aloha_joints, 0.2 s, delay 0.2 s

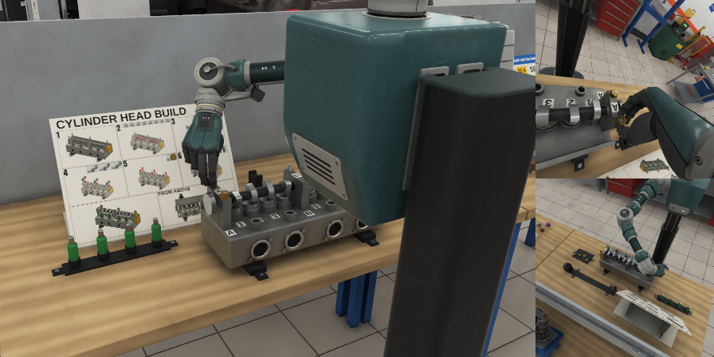R joints 78 15 -91 66 -62 84 83, 510 53 176, 0 0 -100, -80 59 0, 8, tips 14 36 124, 24 62 125, 6 56 125, -10 43 56, -22 42 51. Torso joints 848. Base. Camera -426 442 640, 79 -45 -42, -48 -88 3
[1.356, 0.257, -1.592, 1.146, -1.089, 1.465, 1.454, 0.08, 0.014, 0.036, 0.124, 0.024, 0.062, 0.125, 0.006, 0.056, 0.125, -0.010, 0.043, 0.056, -0.022, 0.042, 0.051, 0.848, 0.000, 0.000, 0.000]

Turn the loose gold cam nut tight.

[1.378, 0.531, -1.663, 1.573, -1.298, 0.866, 2.353, 0.00, 0.018, 0.048, 0.120, 0.023, 0.057, 0.124, 0.006, 0.051, 0.122, -0.010, 0.043, 0.055, -0.021, 0.041, 0.051, 0.848, 0.000, 0.000, 0.000]
